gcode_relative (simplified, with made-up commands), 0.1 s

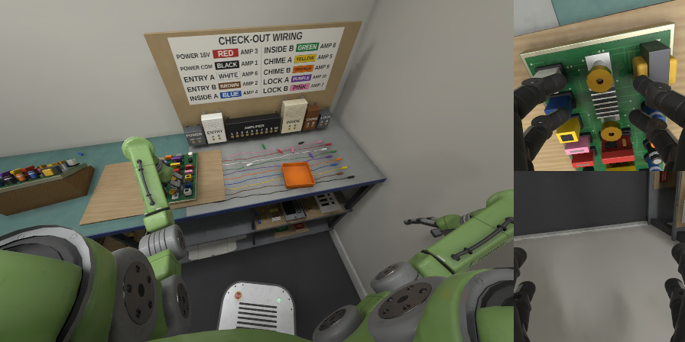R 319 -542 126, 0 0 -100, 98 20 0, 126, tips 18 -74 147, 18 74 147, -18 74 147, -18 -74 147. L 482 412 87, 9 1 -100, -5 100 0, 60, tips 19 38 147, 18 -38 147, -18 -37 147, -18 38 146. Base. Camera 108 7 719, 61 5 -79, 9 -100 0

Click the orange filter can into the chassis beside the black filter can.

T2 G91 G1 X-5.7 Y-3.0 Z17.1 A0.0 B0.0 C0.0 S60.1
